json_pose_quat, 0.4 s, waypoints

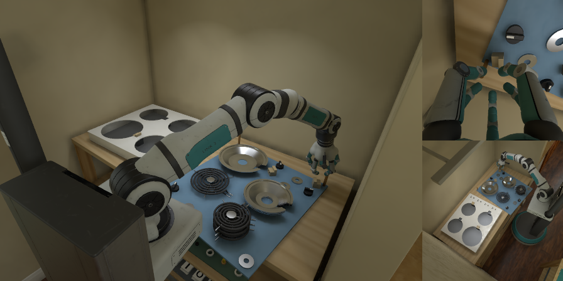R 760 -334 109, 26 -9 -96, 65 75 10, 45, tips 0 -31 146, 29 -9 147, 18 25 146, -18 24 147, -29 -9 146. Base. Camera -242 -367 761, 74 43 -51, 52 -86 2
{"arm": {"position": [0.760, -0.334, 0.109], "rotation": [0.139, 0.351, 0.926, 0.004], "gripper": 0.045, "thumb": [0.000, -0.031, 0.146], "index": [0.029, -0.009, 0.147], "middle": [0.018, 0.025, 0.146], "ring": [-0.018, 0.024, 0.147], "little": [-0.029, -0.009, 0.146]}, "base": [0.000, 0.000, 0.000]}

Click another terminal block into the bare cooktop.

{"arm": {"position": [0.757, -0.323, 0.099], "rotation": [0.064, 0.070, 0.995, -0.010]}}
